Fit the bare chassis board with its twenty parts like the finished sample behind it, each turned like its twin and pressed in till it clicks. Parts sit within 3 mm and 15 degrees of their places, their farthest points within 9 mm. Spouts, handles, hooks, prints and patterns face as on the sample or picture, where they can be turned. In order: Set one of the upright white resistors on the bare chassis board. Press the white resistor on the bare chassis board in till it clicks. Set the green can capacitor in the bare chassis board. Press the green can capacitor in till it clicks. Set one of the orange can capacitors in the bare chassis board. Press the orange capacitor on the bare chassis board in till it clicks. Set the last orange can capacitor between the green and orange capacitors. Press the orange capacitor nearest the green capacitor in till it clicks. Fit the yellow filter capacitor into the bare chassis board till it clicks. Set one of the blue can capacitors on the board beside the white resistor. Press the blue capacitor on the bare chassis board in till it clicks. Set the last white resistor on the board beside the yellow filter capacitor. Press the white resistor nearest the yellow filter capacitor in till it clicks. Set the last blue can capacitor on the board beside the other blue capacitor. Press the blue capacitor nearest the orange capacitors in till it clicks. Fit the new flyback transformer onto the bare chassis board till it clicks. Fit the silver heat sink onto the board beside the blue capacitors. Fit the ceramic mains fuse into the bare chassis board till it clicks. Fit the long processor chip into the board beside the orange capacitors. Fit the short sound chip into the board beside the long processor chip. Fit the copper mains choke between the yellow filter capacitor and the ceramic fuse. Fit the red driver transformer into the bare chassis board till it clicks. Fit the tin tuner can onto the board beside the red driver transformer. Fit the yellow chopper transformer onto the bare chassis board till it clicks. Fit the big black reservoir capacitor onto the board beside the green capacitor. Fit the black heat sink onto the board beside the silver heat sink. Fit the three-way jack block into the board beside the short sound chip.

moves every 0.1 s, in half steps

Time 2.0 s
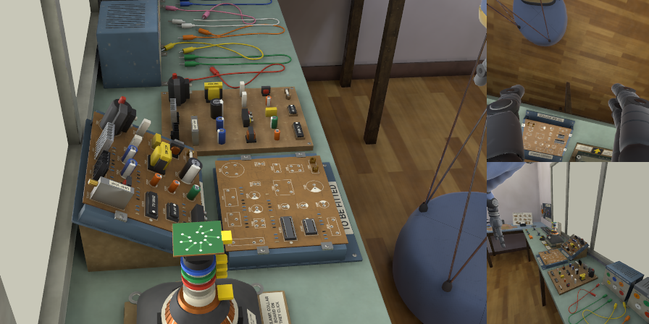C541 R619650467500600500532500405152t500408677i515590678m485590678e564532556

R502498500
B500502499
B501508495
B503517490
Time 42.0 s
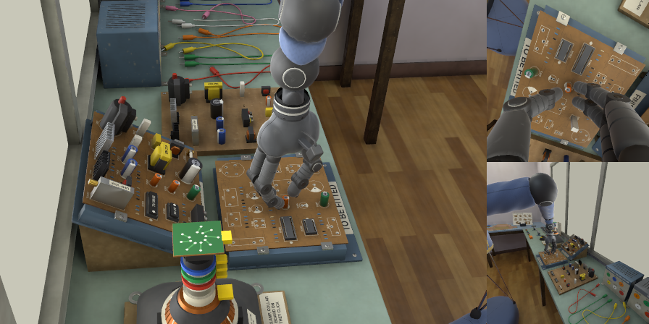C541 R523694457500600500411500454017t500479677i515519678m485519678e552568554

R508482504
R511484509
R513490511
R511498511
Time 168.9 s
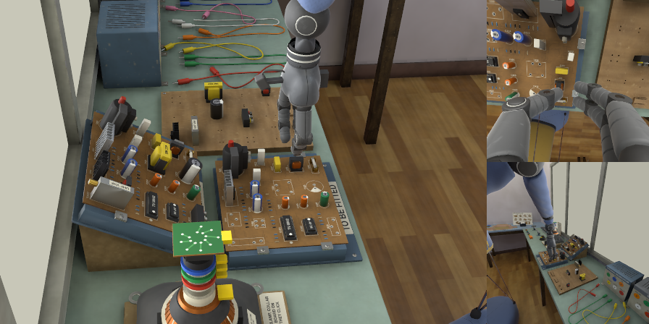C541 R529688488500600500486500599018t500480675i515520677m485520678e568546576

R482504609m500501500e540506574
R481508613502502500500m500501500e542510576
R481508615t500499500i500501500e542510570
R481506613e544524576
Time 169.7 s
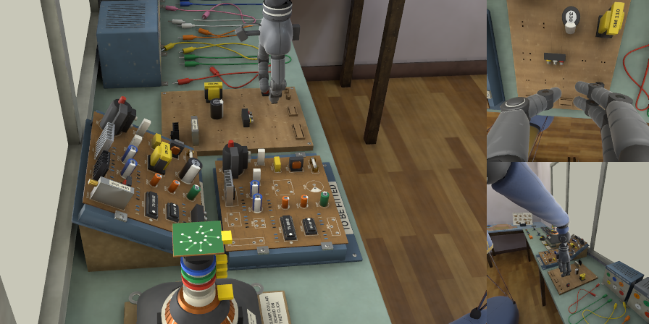C541 R520692542500600499488502599022t500477676i515522678m485522678e589558612

R487508585e531542544
R491514561e520546535
R494520538e509534520
R497512514
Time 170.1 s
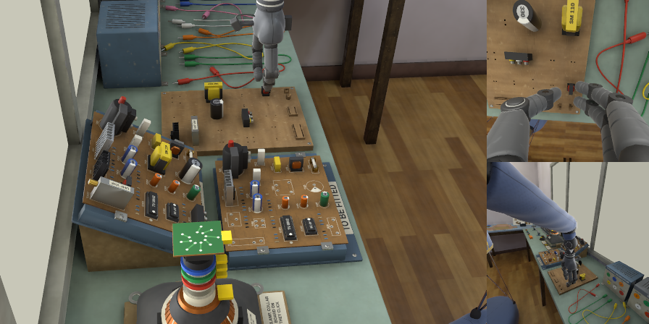C541 R517696557500600499487501599022t500477676i515522678m485522678e595565619

R500500502
hold
hold
R504504498
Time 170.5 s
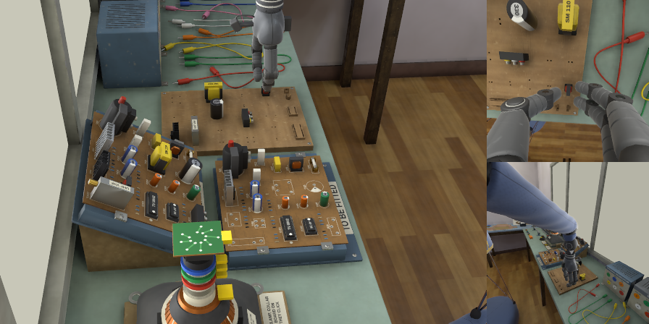C541 R517696558500600499488501599022t500477676i515522678m485522678e595566620

R504510498t500504499i500497499m500497499
R504514498t500501500i500498500m500499500
R502516496t500505499i500496499m500496499
R502512496t500499501i500501501m500501501
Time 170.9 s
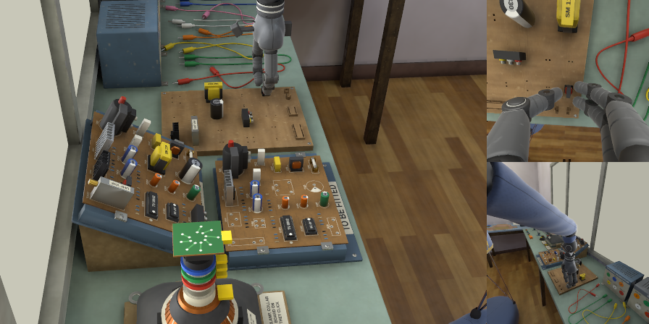C541 R517700558500600499488501599018t500479676i515520677m485520677e594568620

R502508498i500501501m500501501
hold
hold
hold
hold
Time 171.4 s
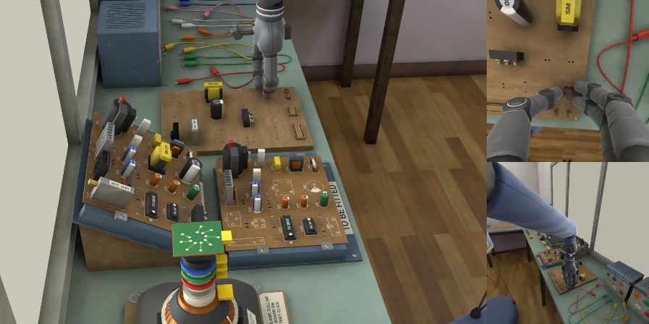C541 R517701558500600499488501599020t500478677i515521678m485521678e594568620

Rt500504500i500495500m500495500
Rt500505500i500494500m500494500
Rt500505500i500494500m500494500
Rt500505500i500494500m500494500
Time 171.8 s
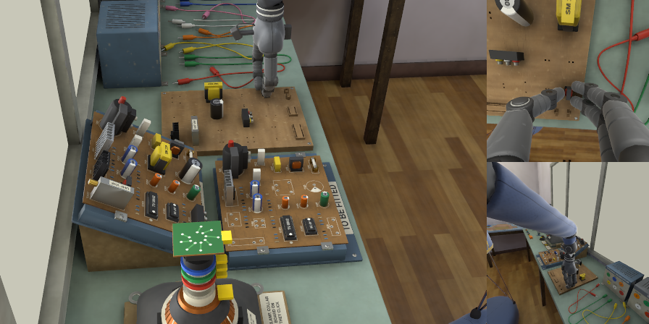C541 R517701558500600499488501599010t500483677i515516678m485516678e594568620

Rt500505500i500494500m500494500
Rt500501499i500498499m500498499
Rt500504498i500497498m500497498
Rt500507496i500495497m500495497
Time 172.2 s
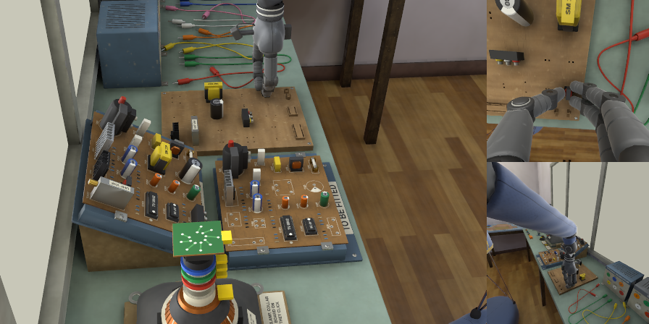C541 R517701558500600499488501599007t500484677i515513678m485513678e594568620

Rt500509497i500494498m500494498
hold
Rm500494498
hold
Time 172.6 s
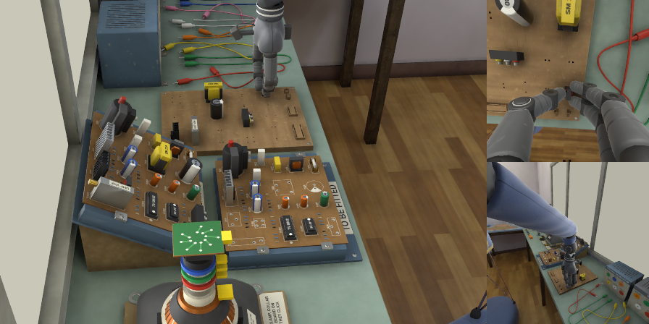C541 R517701558500600499488501599006t500485677i515513678m485513678e594568620

hold
hold
R502476498
R502452496502504500500
R502428492502514500500
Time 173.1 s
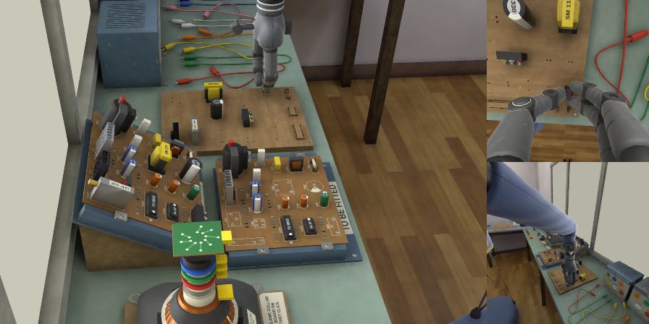C541 R517698558500600499488500599006t500485677i515513678m485513678e595566620

R501416482500524500500e510464495
R499426450500532500500e489468479
R495446410500538500500e462480458
R494474388502542498500e443494445
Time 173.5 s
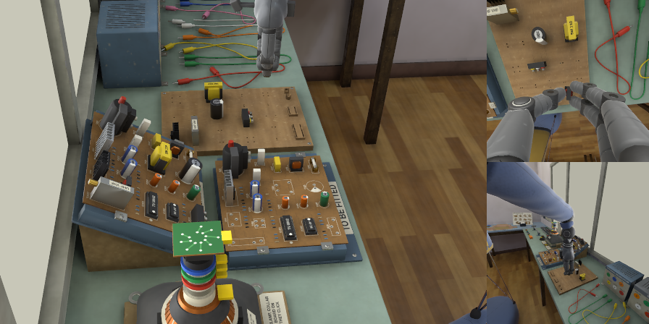C541 R517681547499600500512500599006t500485677i515513678m485513678e593559615

R493492380500544498500e436506440
R495500380500542500500e436512438
R495500382500542500500e438512435
R495500380500542500500e438514431
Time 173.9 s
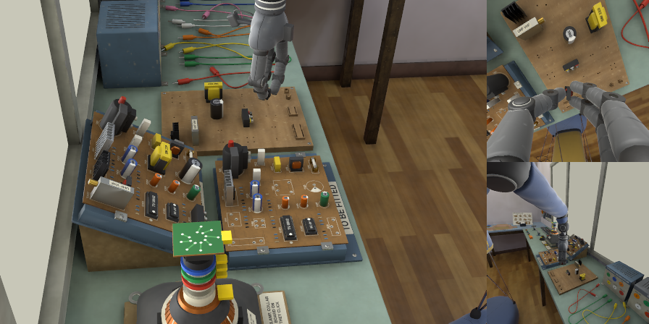C541 R515681524500600500540500592006t500485677i515513678m485513678e579559601

R495498378500542500500e440516427
R495498378498542500500e445502421
R495500380498542502500e451482409
R495498380500544502500e450490405
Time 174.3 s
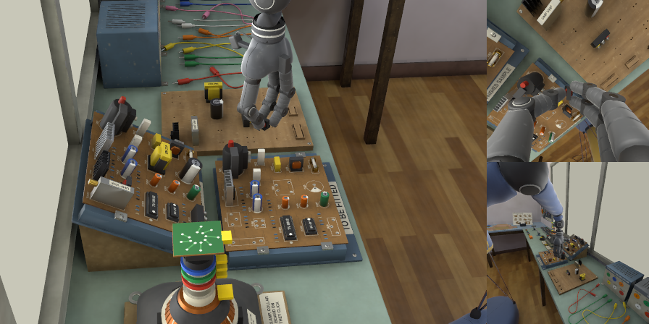C541 R514681494500600500570500571006t500485677i515513678m485513678e566558581

R495500380500544500500e451512411
R493500382498542500500e455522414
R493498380498542502500e459522412
R495500380500542502500e464500394
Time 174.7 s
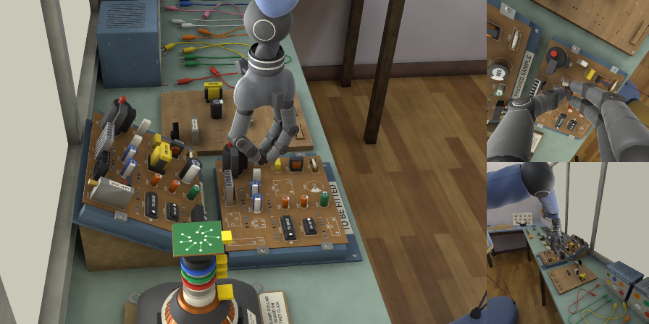C541 R512682467500600500590500544006t500485677i515513678m485513678e556560560

R495506384500540500500e470494394
R496524402500536500500e473518415
R498544430498530502500
R500548462498518502500
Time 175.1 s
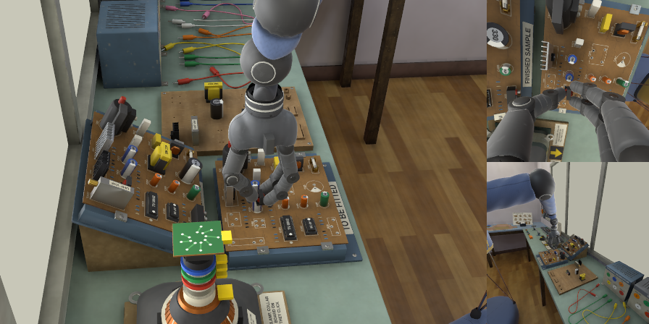C541 R511688446500600500598500518005t500485677i515513678m485513678e550563540

R501538486498508502500
R502520496
R502504498500500500500
hold
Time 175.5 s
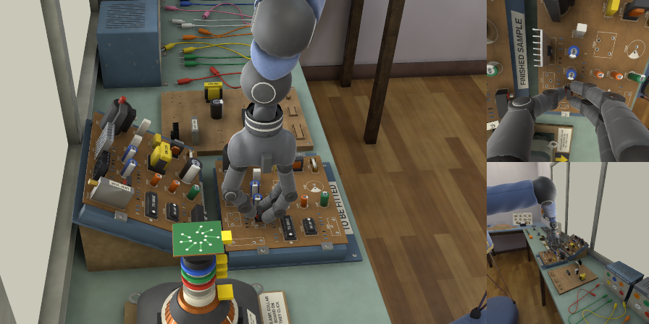C541 R511693444500600500599500514005t500485677i515513678m485513678e548568539

R502498498
hold
R502502500
R502504500500502500500
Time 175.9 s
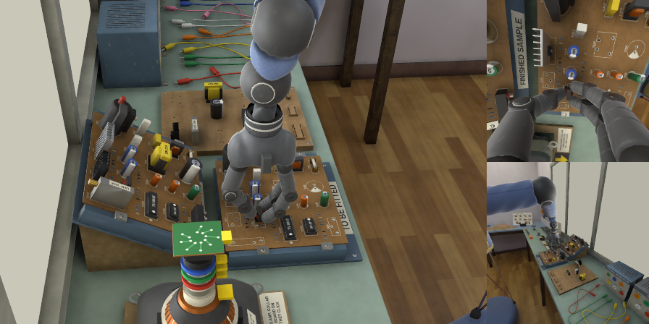C541 R511693444500600500599500514005t500485677i515513678m485513678e548568539

R504506498
R502506498500502500500
R502504498
R502502498
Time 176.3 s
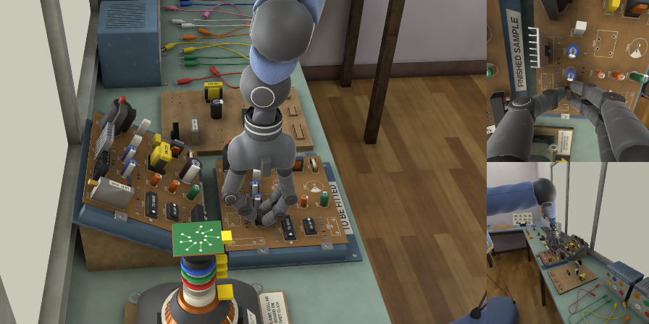C541 R511695444500600500599500512005t500485677i515513678m485513678e548569539

hold
hold
hold
R500498498t500514493i500489495m500489495
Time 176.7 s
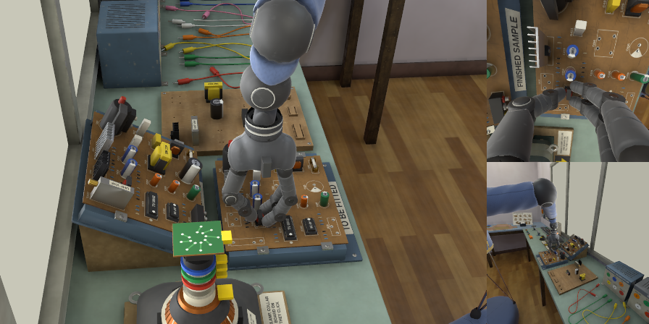C541 R512695444500600500599500512005t500485677i515513678m485513678e548569539

R500500498t500523488i500482491m500482491
R502506498t500527486i500478490m500478490
R500510498t500526486
R500512500
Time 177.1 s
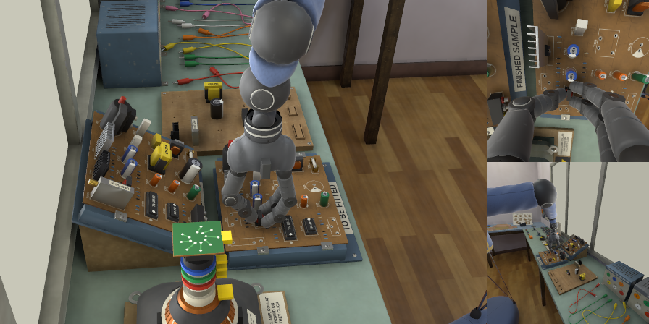C541 R511696444500600500599500512003t500487675i515512678m485513678e548570539

R500516500
R500518500
hold
R502518498
hold
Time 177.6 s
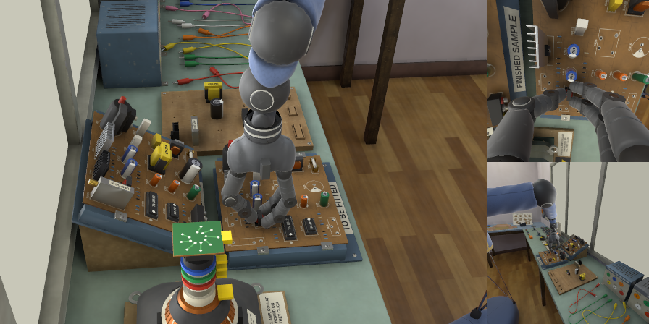C541 R511696444500600500599500512003t500487675i515512677m485512677e548571538

hold
R502522500
R502526500
R502528500
R502528500
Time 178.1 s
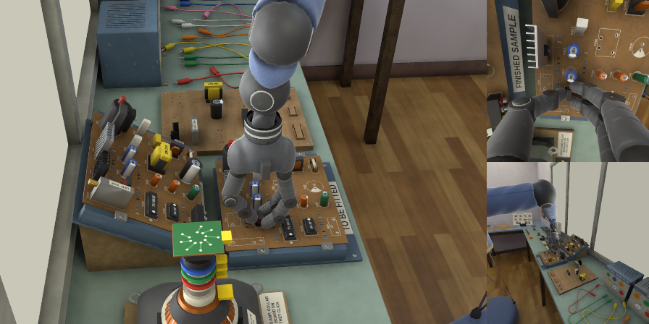C541 R511697444500600500599500512003t500487675i515512677m485512677e548571538

R502530500
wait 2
R502514500t500513494i500489496m500489496
R502502500t500500501i500499500m500499500
R502500500t500499500i500501500m500501500
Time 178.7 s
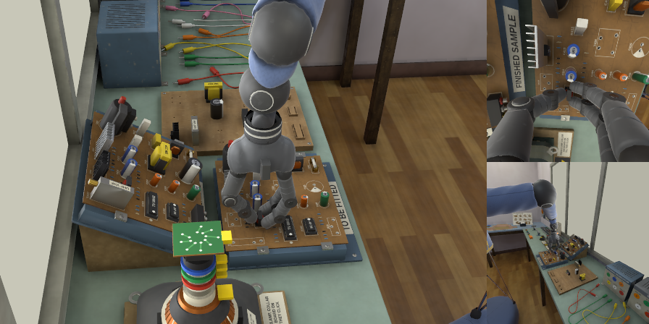C541 R511697444501600500599499512004t500486675i515512677m485513677e548571539

R502500500t500498500i500502500m500502500
Rt500497500i500503500m500503500
R502498500t500497500m500503500
R502480498i500502500
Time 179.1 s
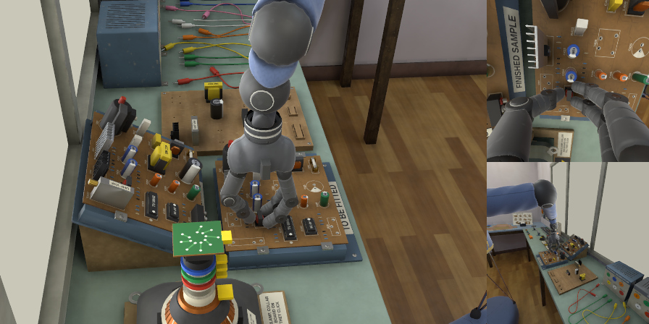C541 R511697444500600500599500512010t500483676i515516677m485516677e548571539

R500460500m500502500e506472502
R497438510i500502500m500502500
R491428525t500499500i500502500
R475440556t500498500i500502500m500502500
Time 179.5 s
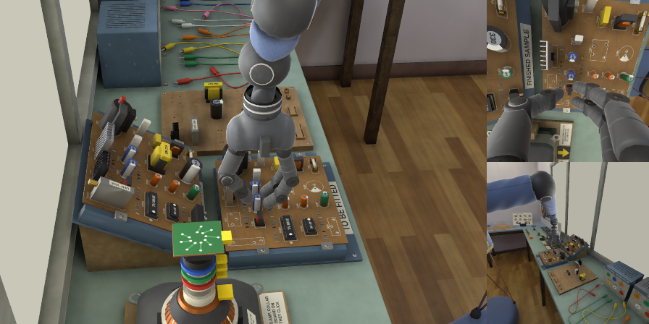C541 R510684447500600500599500512014t500481676i515518677m485518677e550562542

R463462584t500498501
R454478599t500498501i500501501
R454486601m500501501e521488559
R454490599i500501500
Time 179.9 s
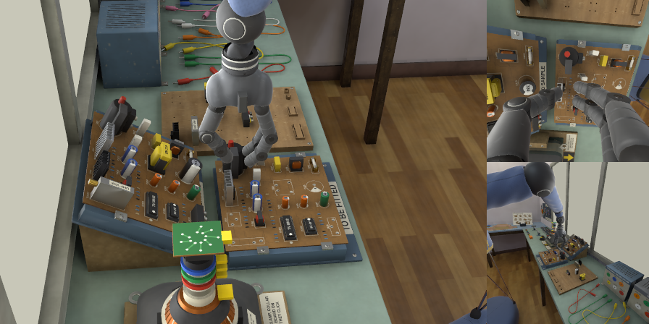C541 R500679468500600499599500513018t500479677i515520678m485520678e555558556

R454488601
R456488601
R454488603
R454488601
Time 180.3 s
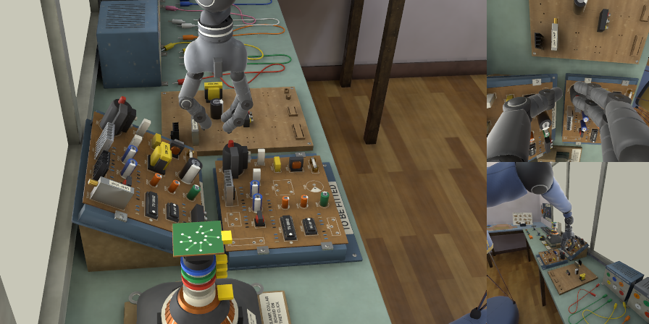C541 R490677491501600499599500513019t500479677i515520678m485521678e560557568

R454492601e516498533
R456504597
R461520588502502502500
R475548558
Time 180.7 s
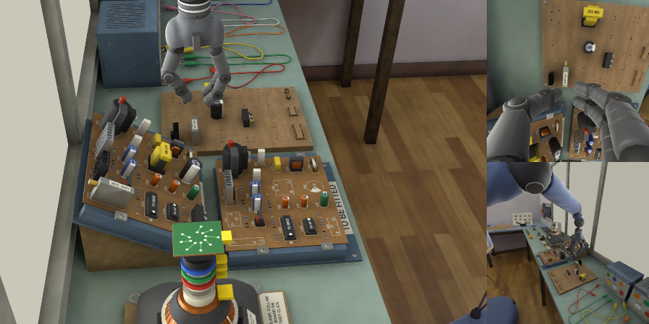C541 R479678513500600499599500512019t500479677i515520678m485521678e563558576

R490568527
R496560506
R502542498
R504520496
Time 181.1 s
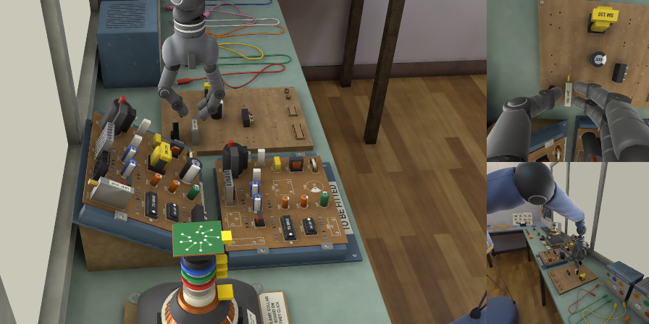C541 R478691517500600500599500512019t500479677i515520678m485520678e561566577

R504504498
hold
hold
R502504498
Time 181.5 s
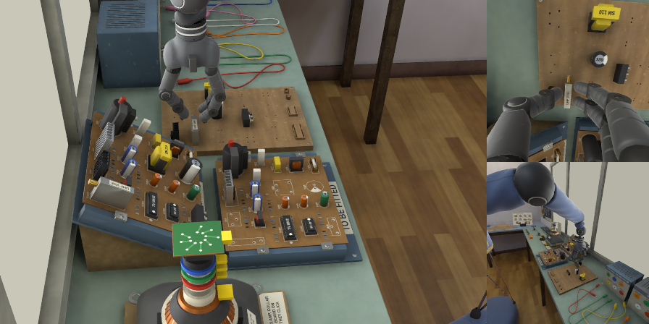C541 R478692517500600500599500512019t500479677i515520678m485520678e561567577

R502512498
R502516498
R502514498
R502510498
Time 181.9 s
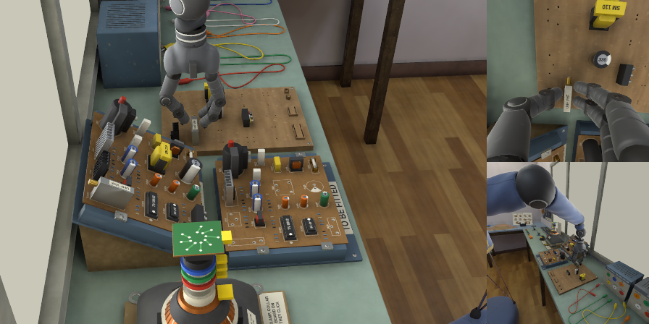C541 R478696517500600500599500512019t500479677i515520678m485520678e561569577

R502508498
hold
hold
hold
Rt500505500i500496500m500494500
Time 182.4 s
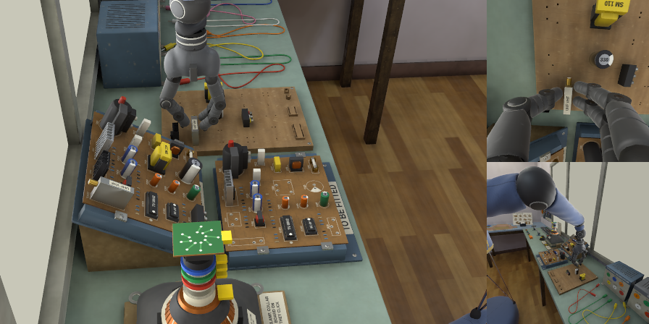C541 R478697517500600500599500512019t500479677i515520678m485520678e560570577

hold
Rt500505500i500496500m500494499
Rt500501500i500496500m500497499
Rt500503499i500499500m500497499
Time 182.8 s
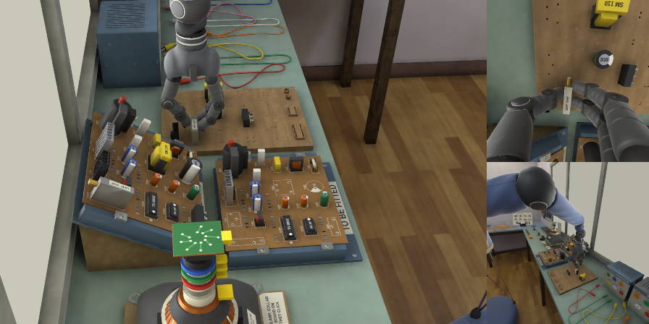C541 R478697517500600500599500512011t500483677i515517678m485516679e560570577

Rt500507497i500496498m500494498
Rt500512495i500493497m500491496
Rt500512495i500492497m500490496
hold
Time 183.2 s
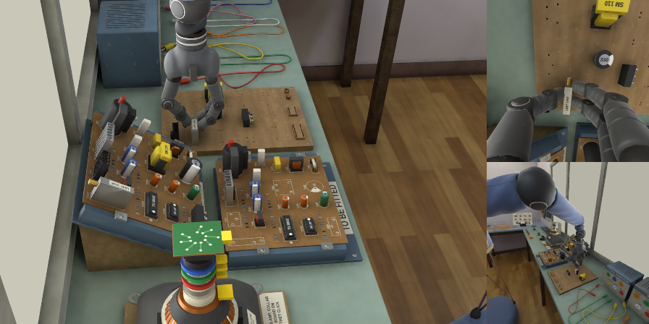C541 R478697517500600500599500512009t500484676i515516678m485515678e560570577

hold
hold
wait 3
R502478496e500488494
R502456496500498500500
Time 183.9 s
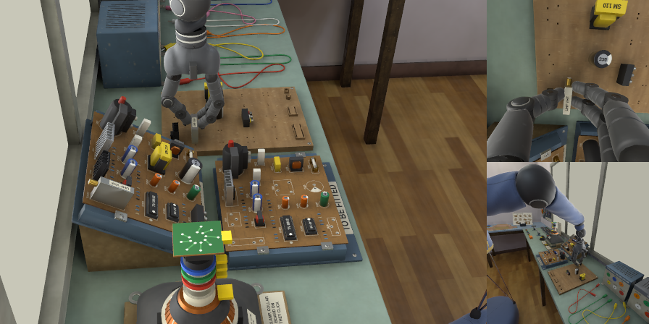C541 R478694517500600500599500512009t500484676i515516678m485515678e561568577

R502430498500486500500
R504416494500474500500
R508408473500464500500
R517416447500454498500
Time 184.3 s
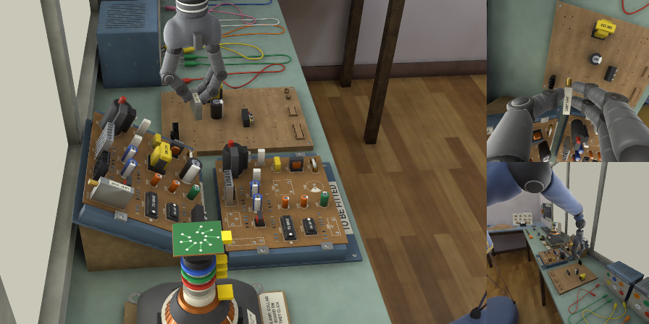C541 R479676513500600500594501534009t500484676i515516678m485515678e564557576

R523448417500450500500e493456450
R530482394500452500500
R532498388502452500500
R534500388500450500500
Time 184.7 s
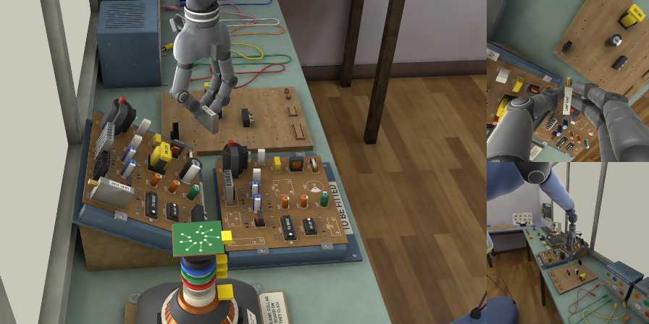C541 R485673490499600500575500567009t500484676i515516678m485515678e561549563

R536500388500450498500
R534500390500452498500e480492427
R534500388498452500500e484488425
R533500386498450500500
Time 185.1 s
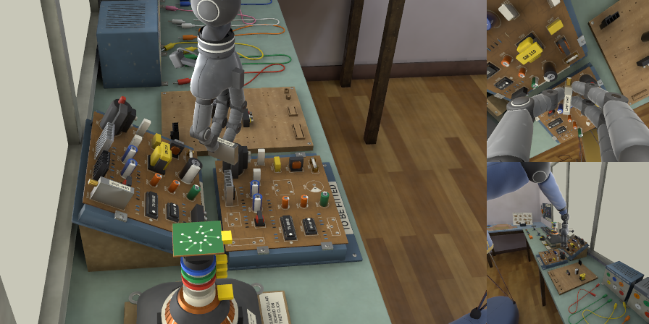C541 R493673466500600500544500590009t500484676i515516678m485515678e558546548

R534500388500450500500
R534502388498452500500
R534508390498452500500
R530518398500452500500
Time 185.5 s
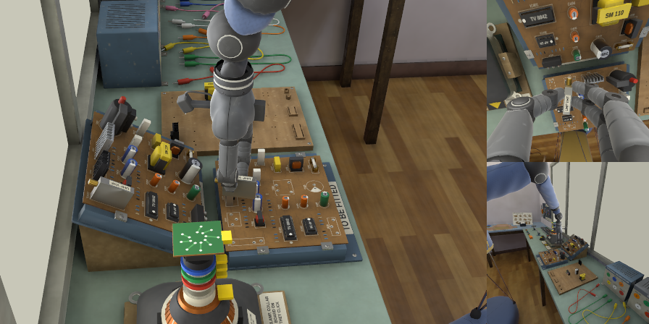C541 R499675445500600500513500599009t500484676i515516678m485515678e555544529

R524540423500458500500
R515560453498466500500
R507556480498480500500
R502540496498492500500
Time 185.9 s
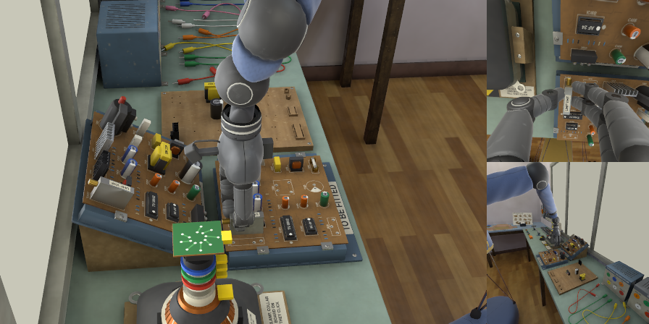C541 R503686433500600500487500599009t500484676i515516678m485515678e552549518

R502520502
hold
R502496498
hold
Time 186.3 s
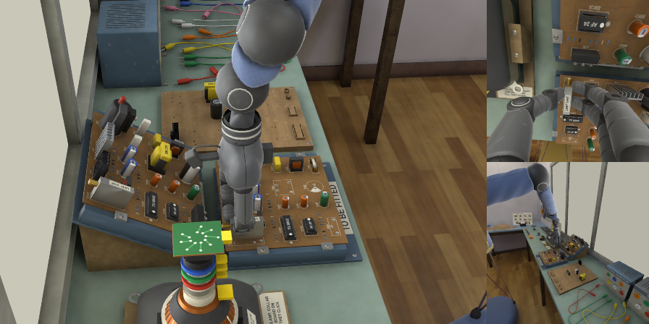C541 R503689433500600499486501599009t500484676i515516678m485515678e552551518

hold
R502502500500502500500
R504504498500504500500
R504506498
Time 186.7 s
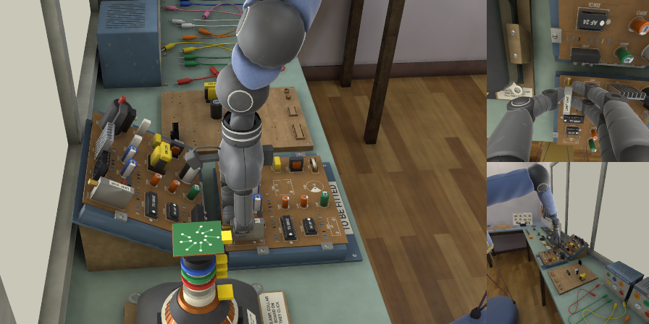C541 R503689433500600499487501599009t500484676i515516678m485515678e551552519

R502506498502502500500
R502506498
Ri500491497m500491497
R502500500
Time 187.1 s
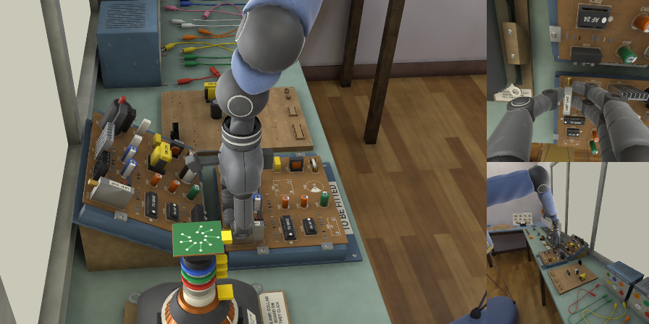C541 R503691433500600500488500599008t500484676i515516678m485515678e551553518

hold
hold
hold
R502498496t500518492i500486494m500485494
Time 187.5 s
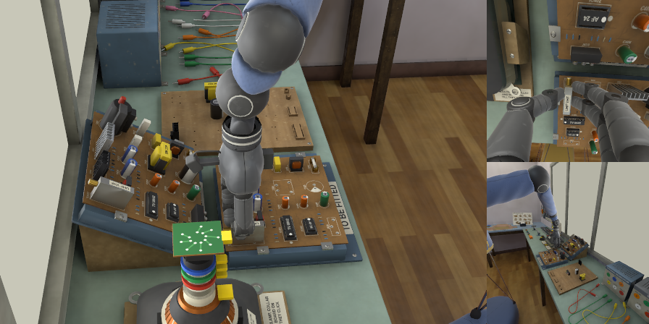C541 R503691433500600500488500599008t500484676i515516678m485515678e551553518

Rt500526487i500479491m500479491
R502504496t500526486i500479490m500478490
R502510496t500526486i500479490e498508494
R502512496e498508494
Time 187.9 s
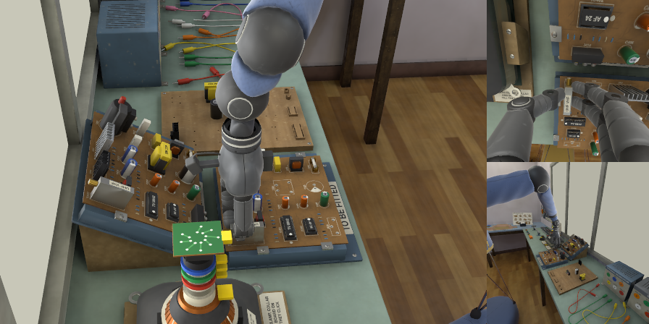C541 R503692432500600500488500599007t500485676i515515677m485515678e551553517

R504516498
R504516498
R504518498
hold
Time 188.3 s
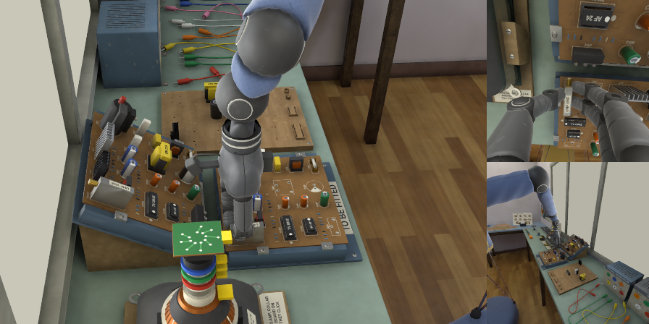C541 R503692432500600500488500599007t500486675i515515677m485515677e551553516

R504518498
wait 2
R504520498
R506524498
R506528498
R506530498
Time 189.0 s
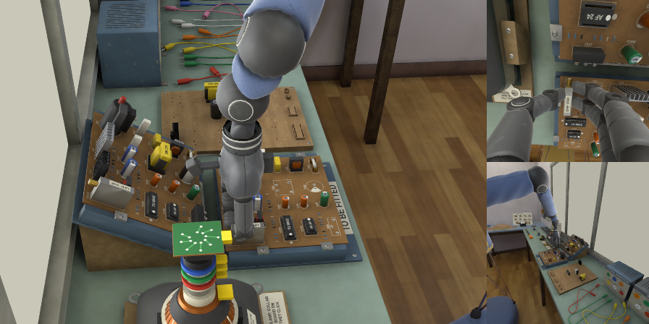C541 R503692432500600500488500599007t500486675i515516676m485515677e551554516

Ri500480492
hold
hold
R504514498t500513495i500489497m500488497
R504502498t500499500i500499500m500499500
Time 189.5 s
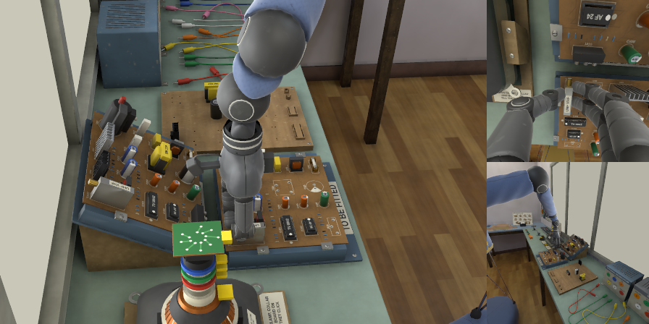C541 R503692432500600500488500599007t500486675i515516676m485515677e551553516

R504502498t500499500i500501500m500501500
R504502498t500498500i500502500m500502500
Rt500497500i500503500m500503500
R504494498t500491500i500508500m500508500
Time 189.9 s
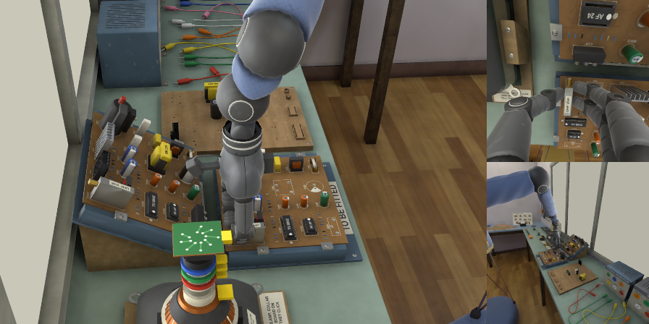C541 R503693432500600500488500599015t500482675i515519677m485519678e551553517

R504476498t500487501i500513501m500512500
R502454502i500509501
R499434518t500494501
R496426540
